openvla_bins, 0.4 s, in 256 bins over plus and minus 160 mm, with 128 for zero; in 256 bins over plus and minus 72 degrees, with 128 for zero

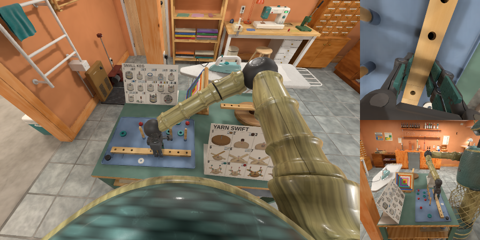R -124 187 808, 1 64 77, -5 77 -64, 36. Base. Head 3 50. Camera 1565, 0 -64 -77

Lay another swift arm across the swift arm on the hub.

128 97 91 128 128 128 0 128 128 128 128 128
